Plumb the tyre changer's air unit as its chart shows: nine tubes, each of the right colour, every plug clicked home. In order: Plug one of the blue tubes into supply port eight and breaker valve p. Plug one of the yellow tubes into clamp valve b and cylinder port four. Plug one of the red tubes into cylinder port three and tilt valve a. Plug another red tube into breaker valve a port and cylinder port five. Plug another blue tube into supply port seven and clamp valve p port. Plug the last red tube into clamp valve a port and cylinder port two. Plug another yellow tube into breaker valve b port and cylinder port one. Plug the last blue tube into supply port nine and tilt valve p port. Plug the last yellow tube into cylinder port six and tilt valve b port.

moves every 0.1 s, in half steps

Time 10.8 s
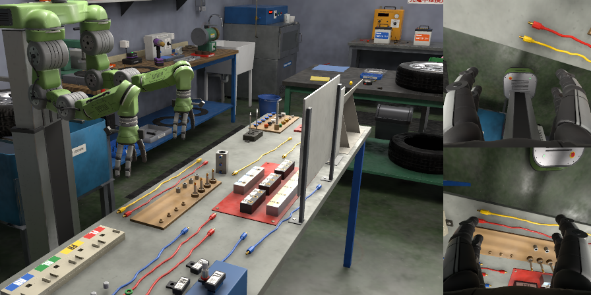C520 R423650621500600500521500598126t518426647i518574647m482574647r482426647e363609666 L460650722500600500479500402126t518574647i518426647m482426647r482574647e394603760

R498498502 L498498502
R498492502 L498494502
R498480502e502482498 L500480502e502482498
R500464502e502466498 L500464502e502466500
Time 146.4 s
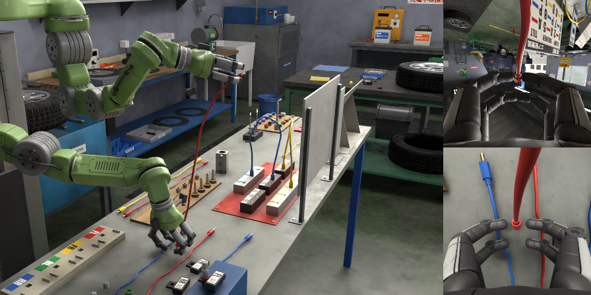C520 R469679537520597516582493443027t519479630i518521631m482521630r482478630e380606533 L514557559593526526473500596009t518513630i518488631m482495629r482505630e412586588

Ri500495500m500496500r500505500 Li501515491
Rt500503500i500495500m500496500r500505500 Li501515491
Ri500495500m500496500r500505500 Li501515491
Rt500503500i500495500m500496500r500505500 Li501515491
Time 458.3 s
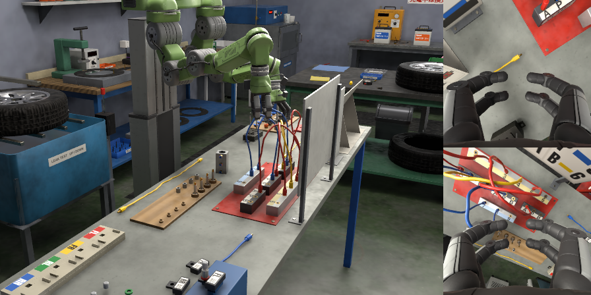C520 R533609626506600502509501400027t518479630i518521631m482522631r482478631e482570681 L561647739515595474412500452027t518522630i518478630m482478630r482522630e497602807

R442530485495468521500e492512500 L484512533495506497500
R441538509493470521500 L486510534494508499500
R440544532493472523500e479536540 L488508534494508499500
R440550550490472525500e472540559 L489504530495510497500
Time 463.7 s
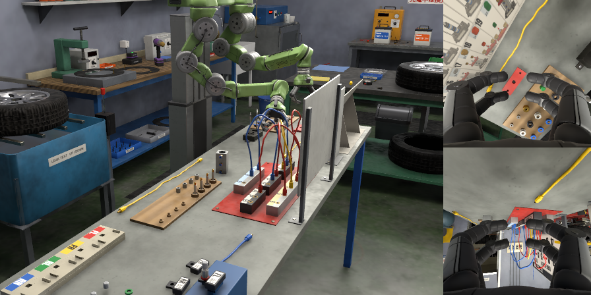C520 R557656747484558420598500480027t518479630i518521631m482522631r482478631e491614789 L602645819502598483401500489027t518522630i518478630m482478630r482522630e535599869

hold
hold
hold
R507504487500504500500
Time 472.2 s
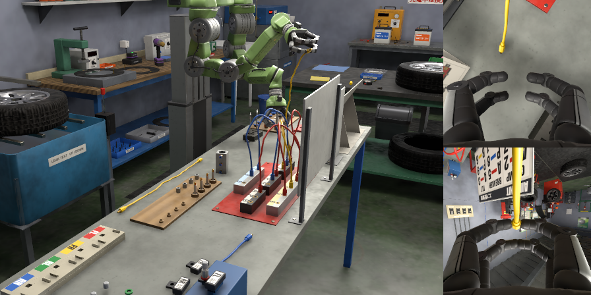C520 R584558697536526410593500537009t519487631i518512631m482505629r482495629e510595775 L564660765504590456400500490027t518522630i518478630m482478630r482522630e530609863

Ri502485491 L500500502
Ri502485490 L508506500505504497500
Ri502485490 L519514496510510494500
Ri502485491 L531524490514514491500
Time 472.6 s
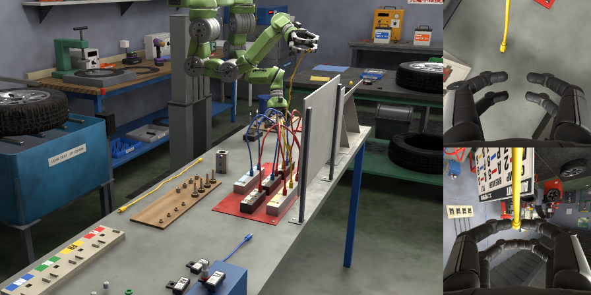C520 R584558697536526410593500537009t519487631i518512630m482505629r482495629e510595775 L566661765505591459400502494027t518522630i518478630m482478630r482522630e531609860

Ri502485491 L540532484520518486500
Ri502485491 L545534483520520482500
Ri502485491 L545534483520522482500
Ri502485491 L537538480518520482500
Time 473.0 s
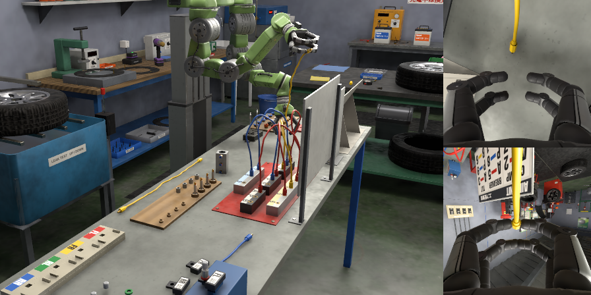C520 R584558697536526410593500537009t519487631i518512631m482505629r482495629e510595775 L576669761510595472401513509027t518522630i518478630m482478630r482522630e537608849

Ri502485491 L529540470514518483500
Ri503485491 L510540455509512488500
Ri503485491 L493536441
Ri503485491 L487522450
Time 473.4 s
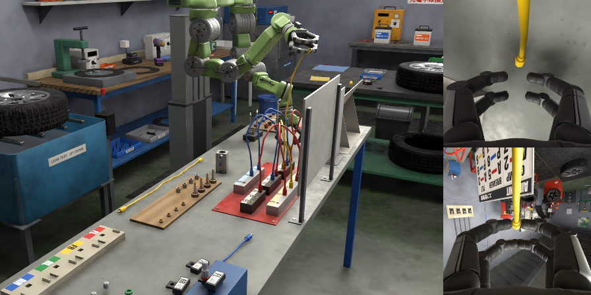C520 R584558697536526410593500537009t519487631i518512631m482505629r482495629e510595775 L579678752515596479404520520027t518521630i518478630m482478630r482522630e540607836

Ri503485491 L489506469
Ri503485491 L492498488
Ri503485491
Ri503485491
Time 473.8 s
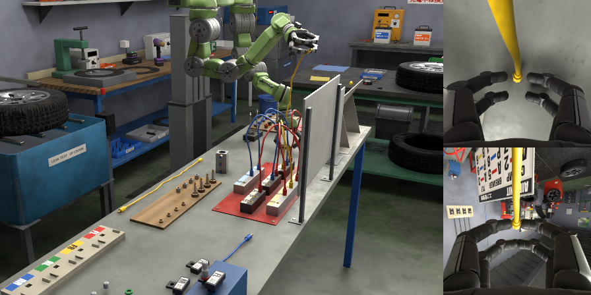C520 R584558697536526410593500537009t519487631i518512631m482505629r482495629e510595775 L578679747516596478404520519027t518521630i518478630m482478630r482522630e541606833

Ri503485491
Ri503485491
Ri503485491
Ri503485491 Lt501496500i500504500m500504500r500496500
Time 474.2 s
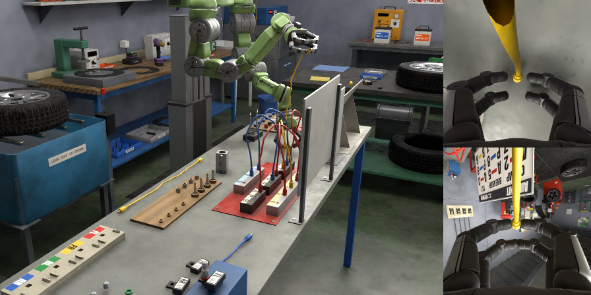C520 R584558697536526410593500537009t519487631i518512631m482505629r482495629e510595775 L578679747516596478404520519027t518521630i518478630m482478630r482522630e541606833

Ri503485491 Li500505500m500505500
Ri503485490 Lr500496500
Ri503485490 Lt500497500i500505500m500505500r500495500
Ri503485491 Li500505500m500505500
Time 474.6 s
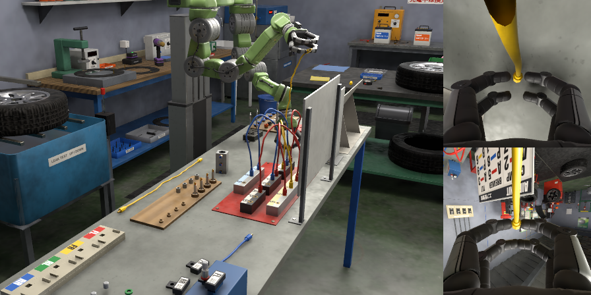C520 R584558697536526410593500537009t519487631i518512630m482505629r482495629e510595775 L578679747516596478404520519018t519517630i518483630m482483630r482517630e541606833

Ri503485491 Lt500497500m500505500r500496500
Ri504485491 Lt500497500i500505500m500505500r500495500
Ri504485490 Lt500496500i500505500m500505500
Ri504485490 Lt500502500i500499500m500505500r500495500
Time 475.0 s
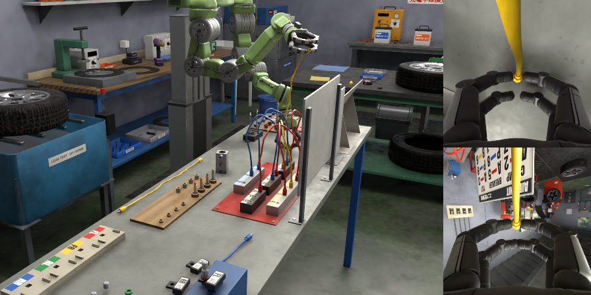C520 R584558697536526410593500537009t519487631i518512630m482505629r482495629e510595775 L578679747516596478404520519012t519515631i518487631m482488630r482513630e541606833

Ri504485491 Li500499500m500505500r500495500
Ri504485491 Lm500505500
Ri504485491 Lr500495500
Ri504485490 Lt500496499i500503498m500502498r500498498
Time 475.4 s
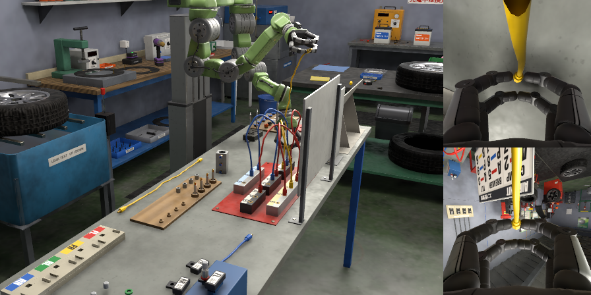C520 R584558697536526410593500537009t519487631i518512630m482505629r482495629e510595775 L578679747516596478404520519015t519517630i518486631m482494631r482508631e541606833

Ri504485490 Lt500488494i500515491m500513490r500486491
Ri504485490 Lt500495500i500504500m500502500r500497500
Ri504485490 Lt500494498i500509496m500509496r500491496
Rt499509495i504485491 Lt500488493i500519488m500519487r500482487
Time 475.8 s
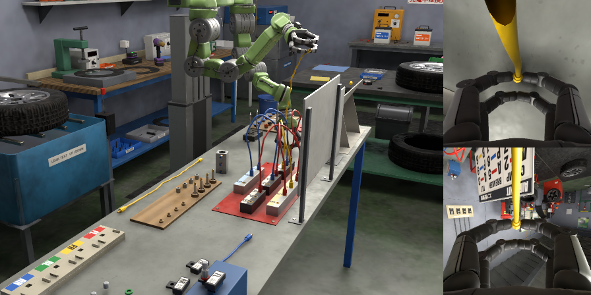C520 R584558697536526410593500537009t519487631i518512630m482505629r482495629e510595775 L578679747516596478404520519011t519514631i518487631m482494631r482506631e541606833

Ri504485491 Lt500481486i500529476m500527475r500473476
Ri504485490 Li500528477
Ri504485490 Lt499480487i500529477m500527477r500473477
Ri504485490 Lt499481488i500528479m500527478r500474479
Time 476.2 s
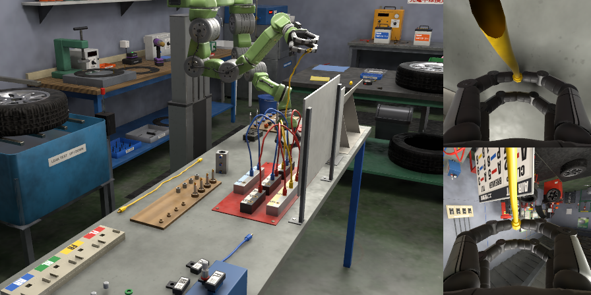C520 R584558697536526410593500537010t518487631i518512630m482505629r482495629e510595775 L578679747516596478404520519009t520513630i518488630m482496630r482505629e541606833

Ri504485491 Lt499485491i500524484m500522483r500478484
Ri504485491 Lt500489493i500519488m500518488r500483489
Ri504485491 Lt499491495i500516491m500514491r500486492
Ri504485490
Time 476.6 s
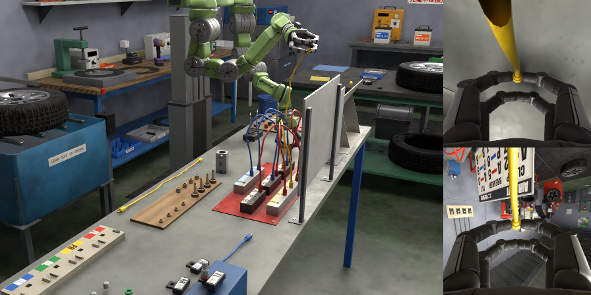C520 R584558697536526410593500537010t518487631i518512631m482505629r482495629e510595775 L578679747516596478404520519009t519513630i518488631m482496630r482506630e541606833

Ri504485490 Lt500491495
Ri504485490
Ri504485491 Lt500490494i500517489m500515490r500485490
R502502502503504503500i504485491 L500490502t500490494m500516489
